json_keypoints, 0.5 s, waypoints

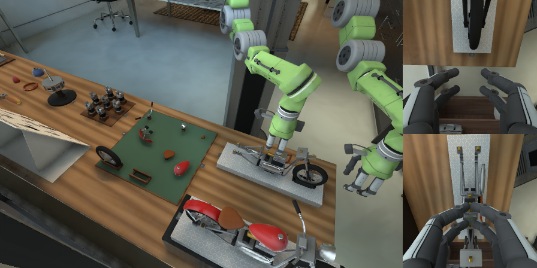R 566 -74 152, 2 3 -100, -91 42 0, 0, tips 18 -6 147, 18 8 147, -18 9 147, -18 -9 147. L 680 154 132, 0 0 -100, -91 42 0, 39, tips 19 27 147, 18 -28 146, -18 -27 147, -18 27 146. Base. Camera 989 -327 689, -66 1 -75, -1 100 2
{"right": {"points": [564.0, -77.8, 272.0, 575.4, -78.3, 152.1, 557.3, -69.8, 152.0], "thumb": [18.4, -6.4, 146.8], "index": [18.4, 8.4, 147.1], "middle": [-18.4, 8.9, 147.0], "ring": [-18.4, -9.2, 146.7]}, "left": {"points": [680.1, 154.3, 252.1, 653.3, 166.5, 132.1, 706.4, 141.6, 132.0], "thumb": [18.8, 27.1, 146.8], "index": [18.4, -27.5, 146.4], "middle": [-18.4, -27.2, 146.5], "ring": [-18.4, 27.2, 146.5]}, "base": [0.0, 0.0, 0.000]}

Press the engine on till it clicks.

{"right": {"points": [563.2, -77.5, 263.9, 574.6, -77.9, 144.0, 556.5, -69.5, 143.9], "thumb": [18.4, -1.3, 145.2], "index": [18.4, 0.5, 144.5], "middle": [-18.4, 1.8, 145.2], "ring": [-18.4, -2.2, 145.0]}, "left": {"points": [679.7, 154.8, 251.8, 653.6, 166.7, 131.7, 706.7, 141.7, 132.0], "thumb": [18.9, 27.2, 146.8], "index": [18.4, -27.3, 146.6], "middle": [-18.4, -27.1, 146.4], "ring": [-18.4, 27.1, 146.4]}, "base": [0.2, 0.1, 0.001]}
